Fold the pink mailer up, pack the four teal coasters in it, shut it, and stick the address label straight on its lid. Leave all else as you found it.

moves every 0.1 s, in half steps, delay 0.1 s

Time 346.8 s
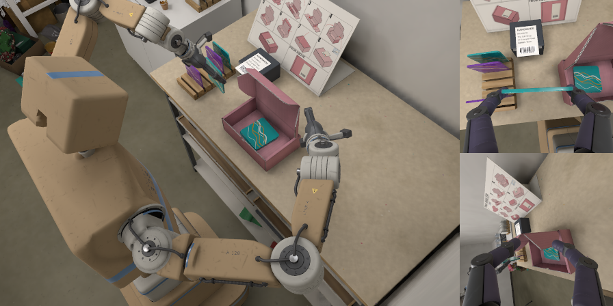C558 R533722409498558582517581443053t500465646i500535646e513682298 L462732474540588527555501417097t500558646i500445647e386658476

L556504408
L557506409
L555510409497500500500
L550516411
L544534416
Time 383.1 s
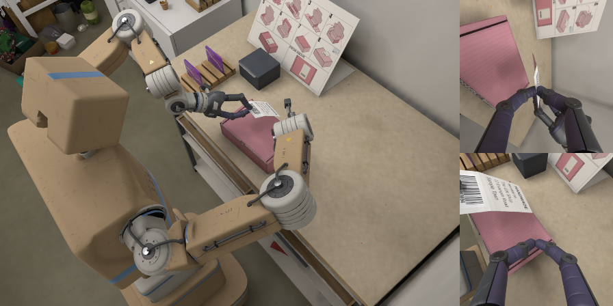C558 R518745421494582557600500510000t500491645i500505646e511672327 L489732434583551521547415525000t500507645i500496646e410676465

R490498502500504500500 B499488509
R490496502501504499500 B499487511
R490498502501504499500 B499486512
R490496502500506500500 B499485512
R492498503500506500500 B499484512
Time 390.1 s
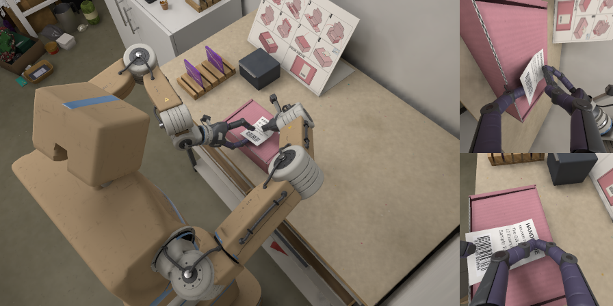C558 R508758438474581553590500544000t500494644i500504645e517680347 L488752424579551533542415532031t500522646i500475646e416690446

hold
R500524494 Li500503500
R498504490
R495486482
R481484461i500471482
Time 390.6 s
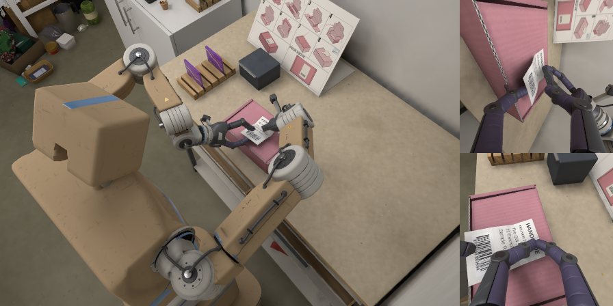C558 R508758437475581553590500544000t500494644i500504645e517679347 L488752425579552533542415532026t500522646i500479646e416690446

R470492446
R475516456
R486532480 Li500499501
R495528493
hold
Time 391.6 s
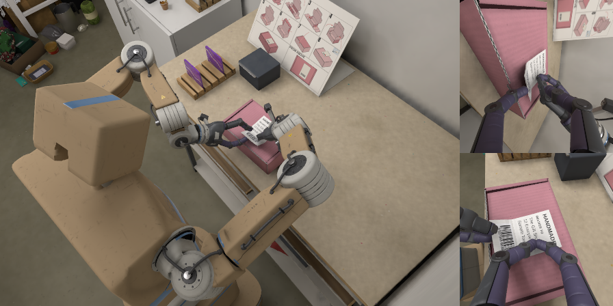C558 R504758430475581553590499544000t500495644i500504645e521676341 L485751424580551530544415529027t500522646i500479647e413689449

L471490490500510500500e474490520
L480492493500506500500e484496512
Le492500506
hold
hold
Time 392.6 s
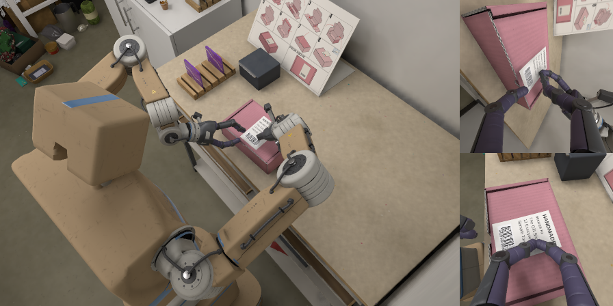C558 R504758430475581553590499544000t500495644i500504645e521675341 L480750422582551524545415526027t500522646i500479647e408687453

hold
hold
L482490511505512507500
R498520493 L466484523511524512500t500501500i500499500
R495500490 L453478541511530515500
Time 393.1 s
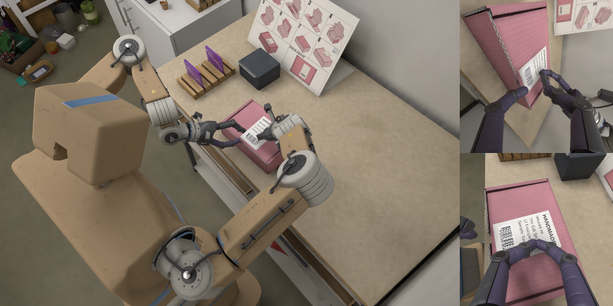C558 R504758429475581553590499544000t500494644i500504645e521675341 L480750423582553523548415524027t500522646i500479647e406687455

R486480485496506499500 L450476552509532514500t500502500i500497500
R447480472497528500500 L451472558509532511500
R416492462500548500500 L450472562509530511500t500504500i500496500
R432514468500538500500 L451470564510528509500
R471530485 L455470568513528509500t500504499i500496499
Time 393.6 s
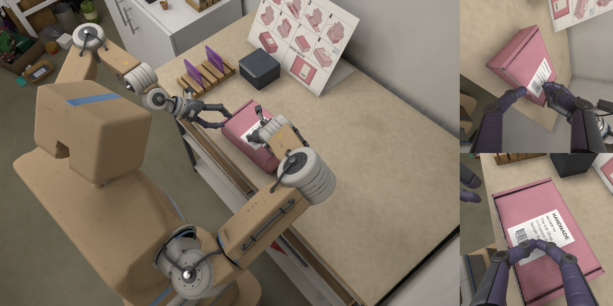C558 R495757425485582555596500527000t500494645i500504645e520670339 L468745436579561507561421502033t500525646i500475647e371686467

R496526496 L461468567515526511500
R501508496 L464468561513524509500t500502500
R501476496 L477480538507516507500
R503440494i500471483 L491490513i500499500
R508428491503500500500t500513493i500479488
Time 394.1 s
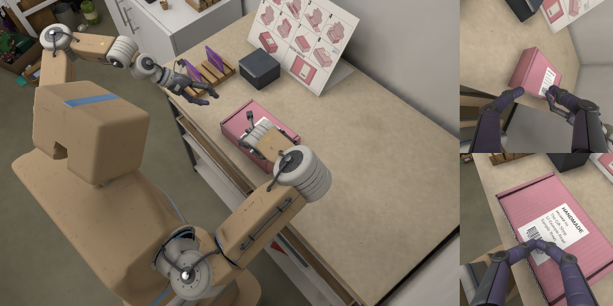C558 R491758423488582556598500520000t500494645i500504645e519670340 L457738452575567497565426481041t500529646i500472646e352684466

R513442482506500500500t500501499i500495497
R523456475504498501500t500493501i500508500
R534462468504498501500t500493501i500509501e516482452 L500498497
R544466457504498501500t500492501i500510501 Le504494498
R554468449504500501500t500494501i500508501
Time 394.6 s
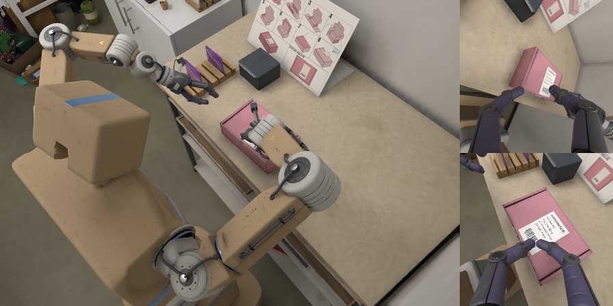C558 R496744419488580559598500521004t500488645i500510646e521662330 L457738452574567497565427480042t500529646i500471646e352684466

R562474440504500501500t500495500i500506500
R569480435504500501500t500495500i500506500
R574488429504498501500t500496500
R571490432
R544496454
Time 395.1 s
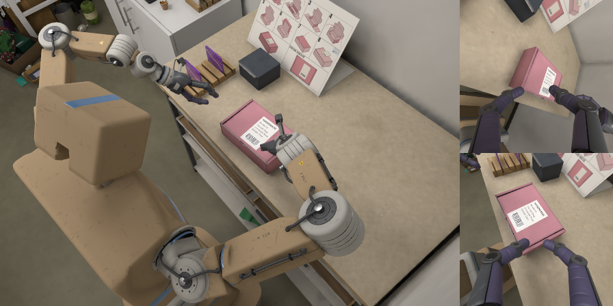C558 R513738404487577562598500521023t500480646i500520646e529662308 L457738452574567497565427480042t500529646i500471646e352683466

R516496482500500500500
hold
hold
hold
hold
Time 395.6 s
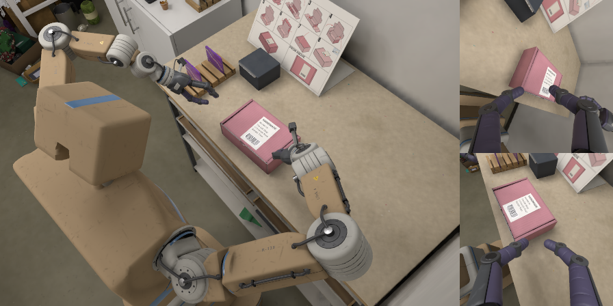C558 R519738398486577562598500522025t500479646i500521647e531664301 L457738452574567497565427480042t500529646i500471646e352683466

R500498497
hold
R500500497 L499498499
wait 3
B500500495
B500500481
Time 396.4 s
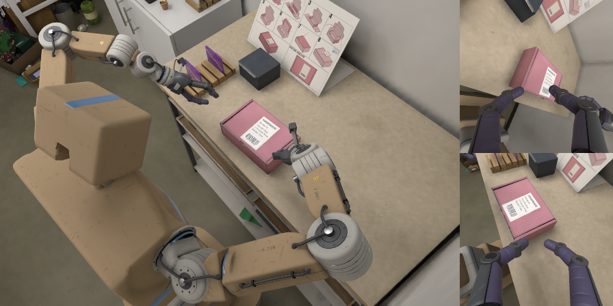C558 R519738398486577562598500521025t500479646i500521647e531664301 L457738452574567497565427480042t500529646i500471646e352683466

B500500464
B500500453
B500500456
B500500471
hold
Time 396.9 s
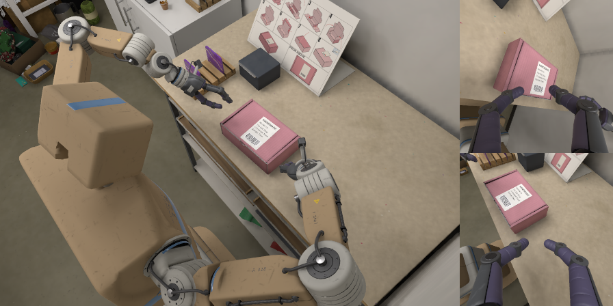C558 R525738385494577564600500510025t500479646i500521647e525664287 L470738446573567488562427473042t500529646i500471646e367683472

R497496500
hold
hold
hold
L489500533481488507500t500501500i500498500
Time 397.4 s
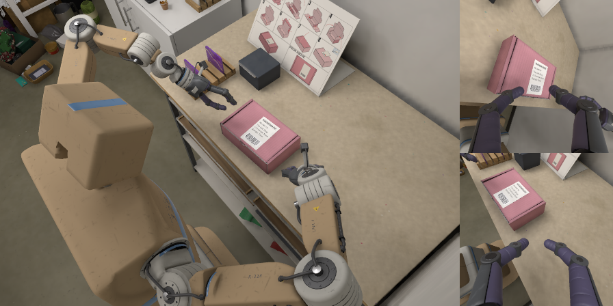C558 R526738382495577564600500508025t500479646i500521647e524664284 L472738444573567486562427471042t500529646i500471646e370683473

L479506565462474512500t500503500i500497500
L477512573454468515500
L482520562453468517500t500503500i500497500
L490526547453470517500
L495532536453468517500t500503500i500497500
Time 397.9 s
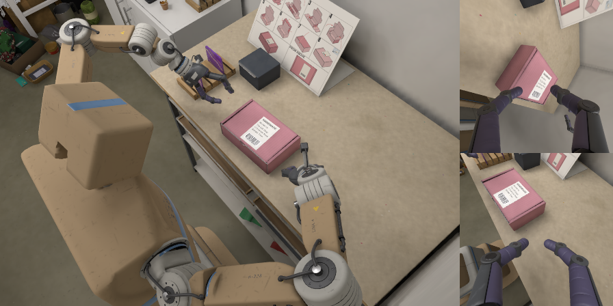C558 R525738382495577564600500508025t500479646i500521647e524664284 L468741458570569480571430507047t500532646i500468646e364686473

L499538526454470515500t500502500
L501542517457470515500t500503500i500497500
L505546510458470514500
L509554502462474512500t500503500i500496500
L516570485476484508500
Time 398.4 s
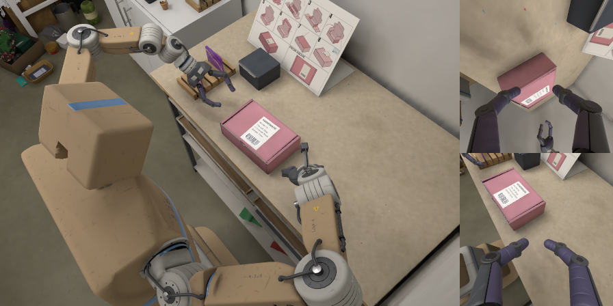C558 R526738382495577564600500508025t500479646i500521647e524664284 L468752464567568470571453553055t500536646i500465646e367693474

L524580470t500502500e543532501
L525558466e538526499
L523522472e528514498
L525504469501502499500
L532496464501504499500
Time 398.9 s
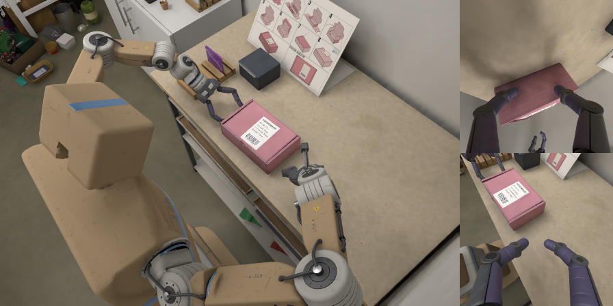C558 R526738382495577564600500508025t500479646i500521647e524664284 L474767459566567467569462562060t500538646i500462646e374700474

L536496460501506499500
L539496460500506500500
L538498461500506500500
L532496464500506500500t500503500i500497500
L508486491
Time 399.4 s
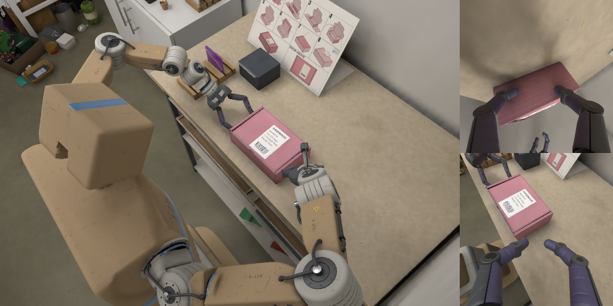C558 R526738382495577564600500508025t500479646i500521647e524664284 L484767450565567464572462559060t500539646i500462646e384701473

L484476521t500506500i500495500
L473468530t500504500
L475464528t500504500i500495500
L480458522
L483454519501502501500t500504500i500495500
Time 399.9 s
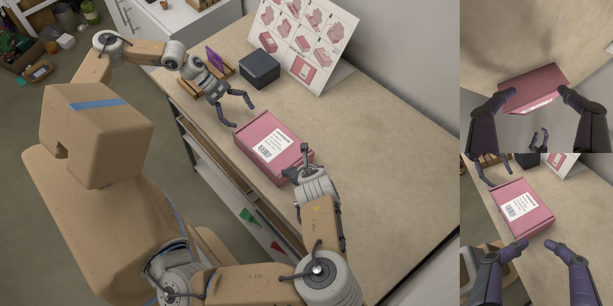C558 R525738382495577564600500508025t500479646i500521647e524664284 L482762453565567463572462558071t500545646i500457646e382698473

L487448515
L489448509
L493464505
hold
L499496499
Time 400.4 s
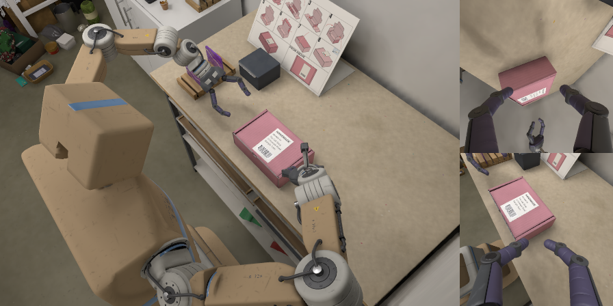C558 R526738382495577564600500508025t500479646i500521647e524664284 L479751456564567463573462557080t500548646i500452646e378692474

hold
hold
Lt500509500i500491500
Lt500527497i500473497
Lt500542487i500459490
Lt500539483i500460485
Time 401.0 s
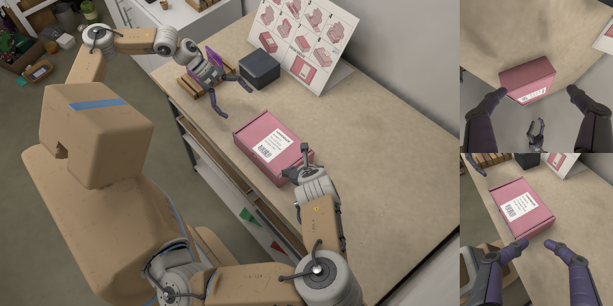C558 R526738382495577564600500508025t500479646i500521647e524664284 L479751457564567463573462557117t500568645i500434646e378692474

Lt500526484i500471484
hold
Li500493495
Lt500505495
Lt500501498
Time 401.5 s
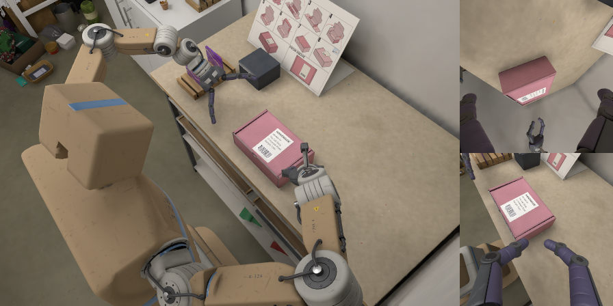C558 R526738382495577564600500508025t500479646i500521647e524664284 L479751457564567463573462557126t500601627i500398629e378692474

L500490506508504497500t500499500i500502501
L506474527531512493500t500496503i500507506
L508464545552520490500t500495504i500505503e512452495
L510462552560524490500t500498502i500503502
L509468553560526490500t500494504i500509506
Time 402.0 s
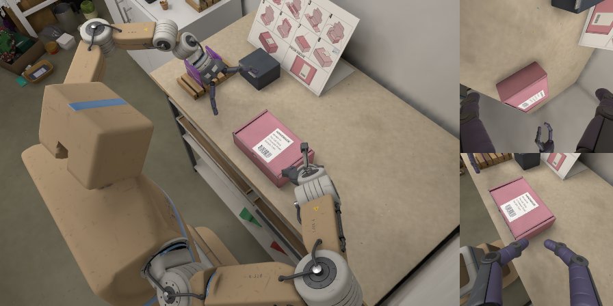C558 R526738382495577564600500508025t500479646i500521647e524664284 L480746463565572474575446538126t500597630i500403633e379687473

L510474552560526492500t500496504i500504502
L510480552559524497500t500497502i500504502
L510484552559526500500t500500501i500498498
L510490552561526501500t500496504i500502501
L510500552560526505500t500496503
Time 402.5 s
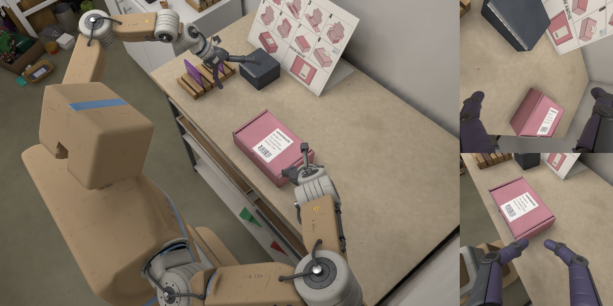C558 R526738382495577564600500508025t500479646i500521647e524664284 L483741478564577498576436486126t500594633i500408635e383678471

L510508552560528508500t500494505i500503502
L510512552560528511500t500497502i500505503
L510518552559526512500t500494504i500511506
L510524552559526515500t500497502i500503502
L508530551558526520500t500495503i500503503e542518492
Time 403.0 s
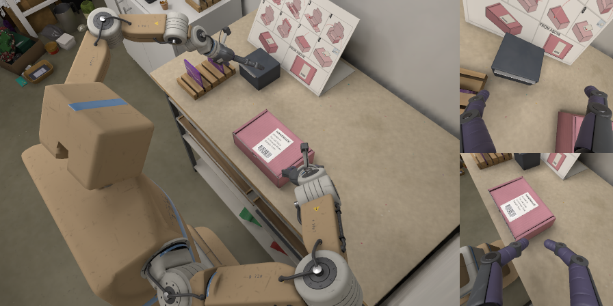C558 R526738382495577564600500508025t500479646i500521647e524664284 L486745493560577524571464440126t500585639i500416640e390675469

L510536552556526521500t500496503i500502502e542534495
L507534544546522517500i500505503e534532495
L501520523527512508500t500499500
Lt500494502i500513505
Lt500499500i500502501
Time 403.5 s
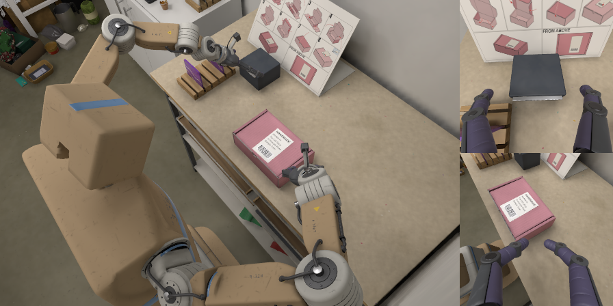C558 R526738382495577564600500508025t500479646i500521647e524664284 L488752504555572542561500421126t500581642i500420643e397680468

L499496499500500500500t500494503i500509504
Lt500501500i500496499
Lt500502500
hold
hold
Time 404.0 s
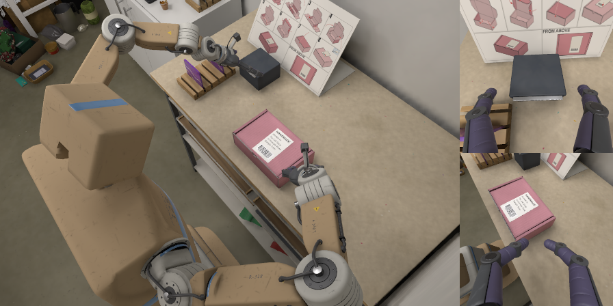C558 R526738382495577564600500508025t500479646i500521647e524664284 L488752504555572542561500421126t500579644i500423645e398680468

L510514507
L524530516
L529538521
L528536523
L527536521
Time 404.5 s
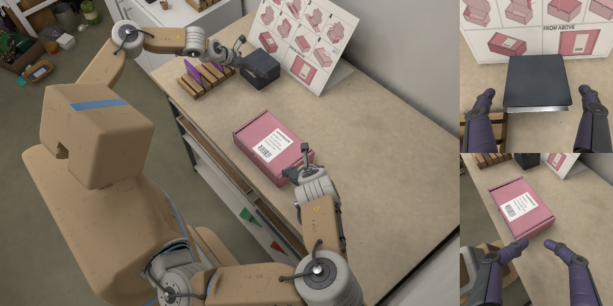C558 R526738382495577564600500508025t500479646i500521647e524664284 L493759508555572542561500421126t500580644i500422644e403685466

L525532520
L515518511
L503504503
hold
Lt500495502i500505502
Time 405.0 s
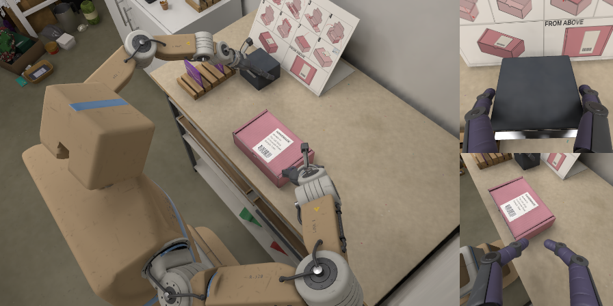C558 R526738382495577564600500508025t500479646i500521647e524664284 L497765512555572542561500421126t500580643i500422644e410692463

hold
Lt500496502
Lt500499500i500505501
Lt500496502i500509503
Lt500485505i500524506
Lt500473507i500538506
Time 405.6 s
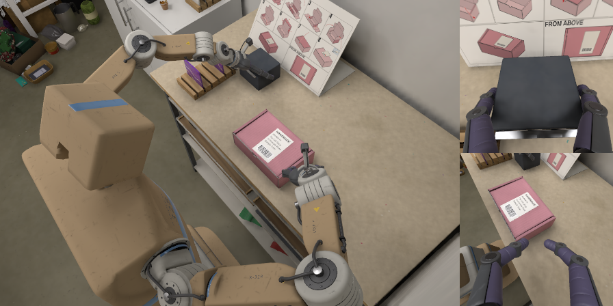C558 R526738382495577564600500508025t500479646i500521647e524664284 L497765512555572542561500421126t500577645i500429646e410692463

Lt500470506i500542504
L499498499
L497488500t500476505
L497476495
L503460470501502499500
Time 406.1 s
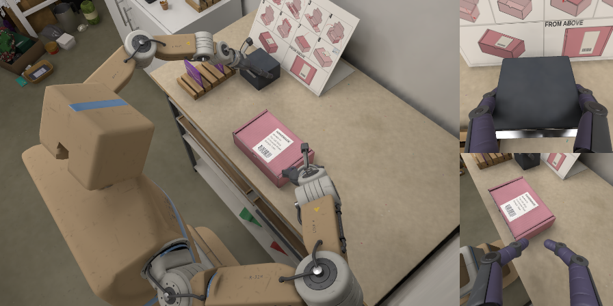C558 R526738382495577564600500508025t500479646i500521647e524664284 L497764511555572542561500421118t500569646i500435648e410692463

L505446440501504499500
L504456409499508499500i500541503
L499470394500508497500t500483503i500544503
L488474400500506497500t500480503i500541502
L474482407501506499500i500540502
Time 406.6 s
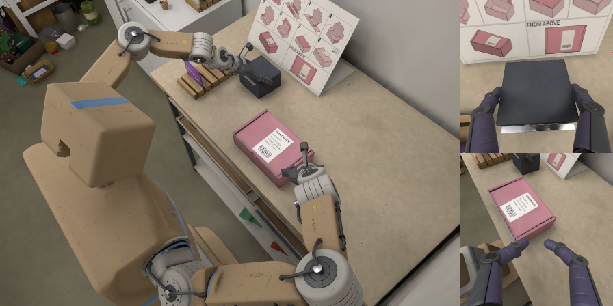C558 R525738383495577564600500508025t500479646i500521647e523664284 L497760497556573541559500419114t500566648i500435649e407685464

L461506411500508500500
L458532412497508503500t500484500i500544498
L472538432
L484542458498508509500
L487548470i500547499
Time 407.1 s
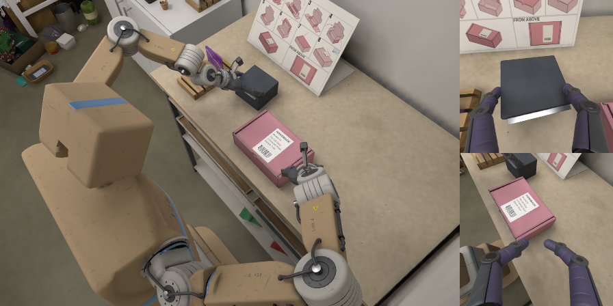C558 R525738383495577564600500508025t500479646i500521647e524664284 L491758482560569541558498419104t500553650i500433648e402682466

L486552471t500492501i500537503
L487550470t500498500i500513503
Lt500502500i500500501
L501498499500500500500t500501500i500503501
Li500507502
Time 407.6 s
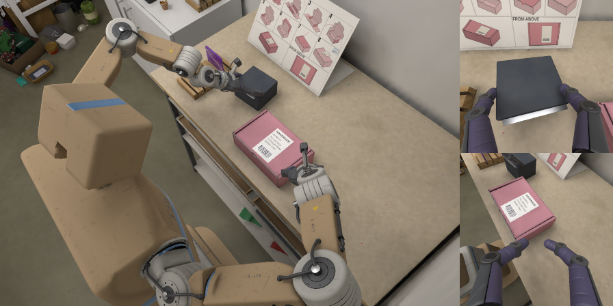C558 R525738382495577564600500508025t500479646i500521647e524664284 L491758481563567539558493419105t500547650i500425645e400684467

Lt500505500
Li500508503
Lt500502500i500510503
Lt500516500i500500501
Lt500531494i500495499
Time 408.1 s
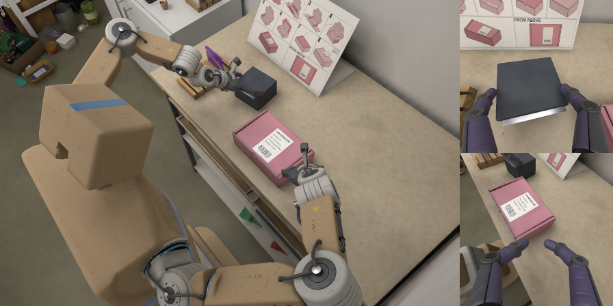C558 R525738382495577564600500508025t500479646i500521647e524664284 L491758482563567539559492420108t500549650i500424644e399684468

Lt500533490i500494498
Lt500515494i500496498
L499500501502496504500t500502498
L501504511503488508500t500497501i500502501
L508508518505480512500t500497501i500504502
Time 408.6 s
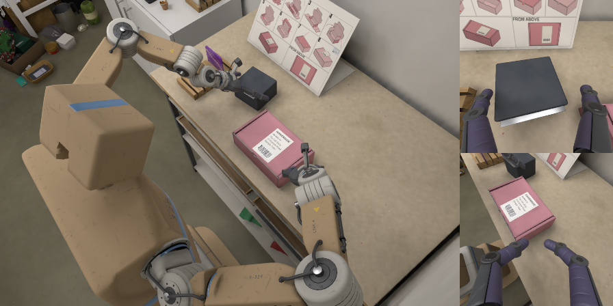C558 R526738382495577564600500508025t500479646i500521647e524664284 L491759482562568540559494420126t500581643i500418642e400684467

L510510522505476515500
L507512517504480514500t500499500
L502516507502488507500
L497522503
L494524500
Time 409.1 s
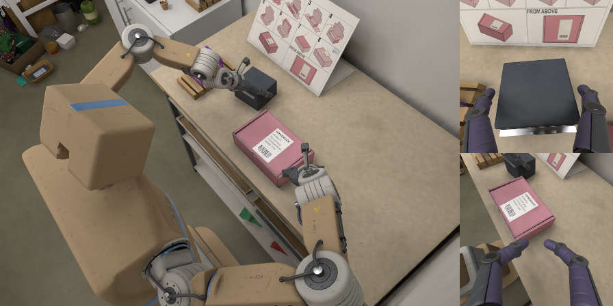C558 R526738382495577564600500508025t500479646i500521647e524664284 L493762486547572551571503430126t500578644i500421644e412685461

R497498500 L496520499
L497510500
hold
hold
Lt500492503i500512504
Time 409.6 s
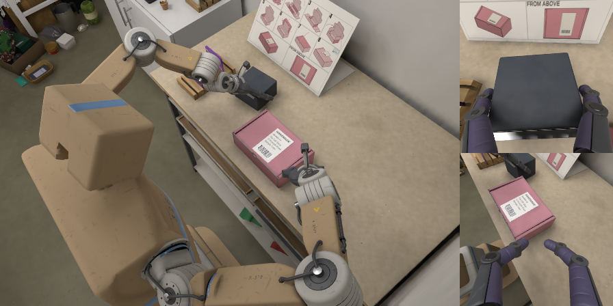C558 R526738382495577564600500508025t500479646i500521647e524664284 L493766486547572551572502430126t500580643i500421644e413688461

Lt500481507i500528508
Lt500471508i500543508
Lt500473507i500541507
L496504499501502501500
L491500492501508501500i500538506
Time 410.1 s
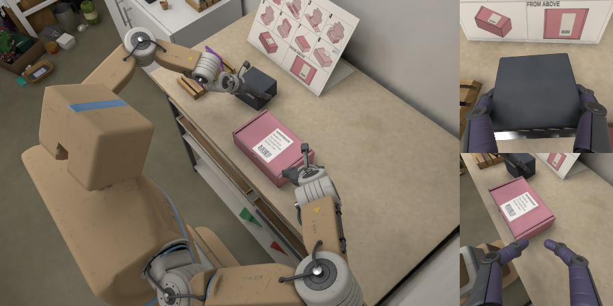C558 R526738382495577564600500508025t500479646i500521647e524664284 L493766486547572551572502430124t500570646i500429646e413687461

L488500484500514500500
L485500475500518500500
L481500470500520500500
L480500466500522500500
L480502463500524500500
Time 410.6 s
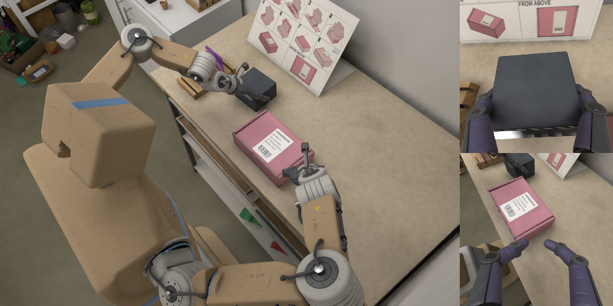C558 R526738383495577564600500508025t500479646i500521647e524664284 L492765484552572546565503424124t500569647i500429645e410686463

L481506461499522501500
L484508464499520501500
L489510471
L490510478500510500500t500489503i500525507
Lt500499500i500505502
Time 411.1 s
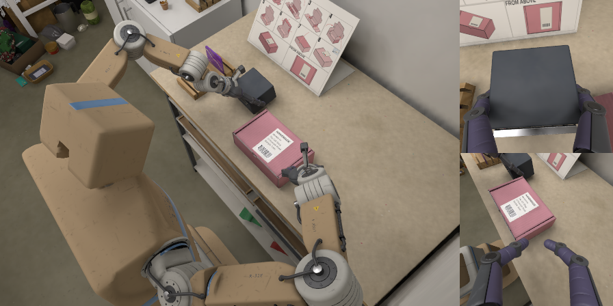C558 R525738383495577564600500508025t500479646i500521647e524664284 L490765480556572540556503417124t500567647i500427644e405685465

L492510482t500502500i500499501
Lt500504500i500499502
Lt500504499i500495498
Lt500497500i500503501
L497488492t500496501
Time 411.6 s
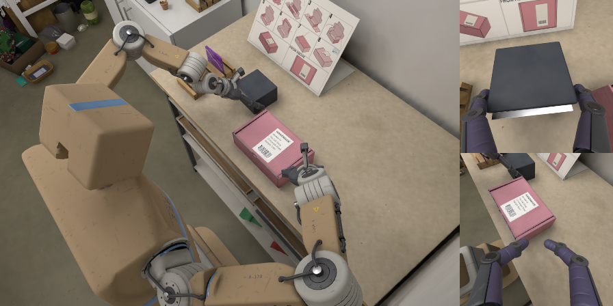C558 R526738382495577564600500508025t500479646i500521647e524664284 L489766478557573539553503415126t500571647i500416641e404685466

L489452488t500500501i500502501
L482418484t500504500i500499500
L478406483t500509497i500499500
L475406480t500508496i500503502e478440491
L472406480i500504503e475438489
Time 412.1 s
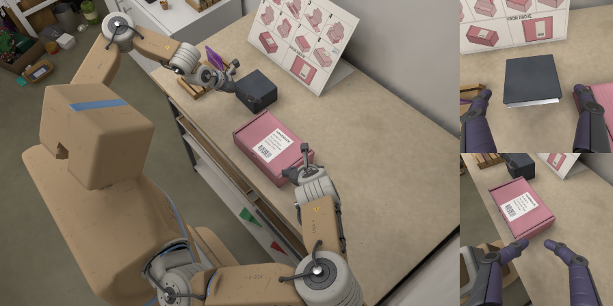C558 R526738382495577564600500508025t500479646i500521647e524664284 L486751475557572539553503416126t500575646i500417642e400677466

L469410478t500503499i500503502
L465412476
L469424480t500501500
L481456488
hold
